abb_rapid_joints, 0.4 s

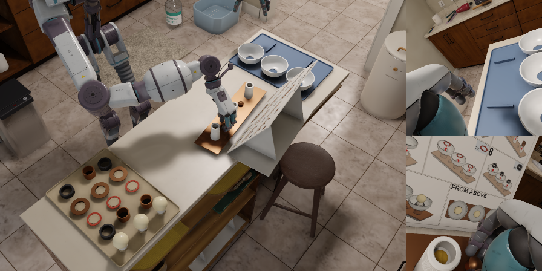R joints 85 9 -74 88 26 -95 81, 758 159 42, 0 -1 -100, 98 -20 0, 19, tips 20 39 152, 33 77 154, 9 79 153. L joints 116 120 -93 137 56 -76 67, 382 614 193, 1 -1 -100, -70 -71 0, 119, tips 22 14 152, 34 -130 153, 9 -130 155. Torso joints 489. Camera 1558 -551 1267, -50 38 -78, 60 80 0
T_ROB_R: MoveAbsJ [85.0,8.8,-74.3,88.4,25.9,-95.0,80.5], vmax, fine, tool0;
T_ROB_R: g_MoveTo 18.5;
T_ROB_R: Set_thumb [20.2,38.9,152.1];
T_ROB_R: Set_index [33.2,76.9,153.5];
T_ROB_R: Set_middle [9.2,78.8,153.3];
T_ROB_L: MoveAbsJ [116.5,119.5,-92.9,137.2,55.9,-75.9,66.6], vmax, fine, tool0;
T_ROB_L: g_MoveTo 119.0;
T_ROB_L: Set_thumb [21.9,13.5,151.6];
T_ROB_L: Set_index [33.9,-130.1,153.4];
T_ROB_L: Set_middle [8.7,-129.8,154.8];
Set_torso [489.0];

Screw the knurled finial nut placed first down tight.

T_ROB_R: MoveAbsJ [88.3,18.1,-76.8,90.5,47.0,-64.8,37.0], vmax, fine, tool0;
T_ROB_R: g_MoveTo 2.9;
T_ROB_R: Set_thumb [19.7,42.7,151.6];
T_ROB_R: Set_index [33.2,76.7,153.5];
T_ROB_R: Set_middle [9.2,77.0,153.1];
T_ROB_L: MoveAbsJ [116.4,119.5,-93.1,137.0,55.8,-75.8,66.6], vmax, fine, tool0;
T_ROB_L: Set_thumb [21.8,13.6,151.5];
T_ROB_L: Set_index [33.1,-129.6,153.3];
T_ROB_L: Set_middle [8.7,-129.9,154.8];
